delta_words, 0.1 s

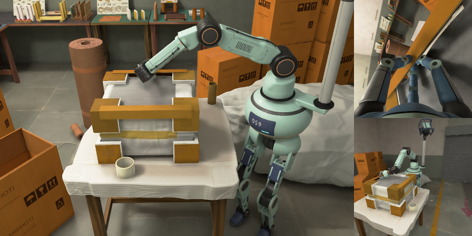R -162 730 1601, -2 41 91, 1 91 -41, 0, tips 0 -9 145, 5 5 146, -6 5 146. Base. Camera 884, -1 54 84, 100 1 0

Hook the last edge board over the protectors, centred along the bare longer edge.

R right 1 down 4 near 8 tipaway 0 open 19t500519488i477484480m523485481 B500500500
